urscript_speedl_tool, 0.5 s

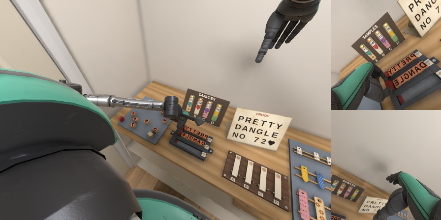R 281 166 376, 0 100 0, 60 0 80, 96, tips 15 -12 123, 21 106 124, 4 106 125, -13 107 122, -28 104 102. L 61 527 351, -8 99 -14, -51 -16 -85, 9, tips 15 -30 124, 15 -63 125, 6 -44 63, -10 -42 56, -22 -41 51. Base. Head 37 46. Camera 1391, -2 74 67, 100 3 0

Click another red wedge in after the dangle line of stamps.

speedl(in_tool([0.000, 0.000, 0.000, 0.00, 0.00, 0.00]), a=5) # right
rq_move(0) # right
set_thumb([0.000, 0.000, 0.000]) # right
set_index([0.000, 0.000, 0.000]) # right
set_middle([0.000, 0.000, 0.000]) # right
set_ring([0.000, 0.000, 0.000]) # right
set_little([0.000, 0.000, 0.000]) # right
speedl(in_tool([0.005, -0.004, 0.014, 0.01, -0.01, 0.00]), a=5) # left
rq_move(255) # left
set_thumb([-0.002, -0.002, -0.001]) # left
set_index([0.000, 0.000, 0.000]) # left
set_middle([0.000, -0.002, -0.002]) # left
set_ring([0.000, 0.000, 0.000]) # left
set_little([-0.001, -0.003, 0.000]) # left
set_base([0.000, 0.000, 0.000])
set_head([0.00, 0.00])
